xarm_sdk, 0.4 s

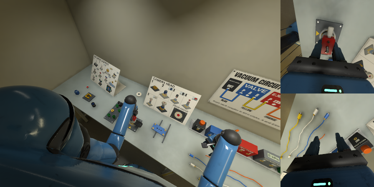R 437 -278 162, 0 0 -100, 71 70 0, 54. L 443 270 117, -1 0 -100, 99 -11 -1, 36. Base. Camera 101 34 916, 57 28 -77, 44 -90 0
right.set_servo_cartesian([436.9, -277.6, 162.0, -179.9, 0.0, 134.6])
right.set_gripper_position(484)
left.set_servo_cartesian([442.8, 269.6, 117.4, -179.5, 0.3, 83.8])
left.set_gripper_position(324)
base.move(0.0, 0.0, 0.0)

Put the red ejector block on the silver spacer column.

right.set_servo_cartesian([436.2, -277.9, 162.2, -180.0, 0.0, 134.6])
left.set_servo_cartesian([441.9, 268.8, 115.4, -179.6, 0.1, 83.9])
left.set_gripper_position(658)
base.move(0.1, 0.1, 0.0)
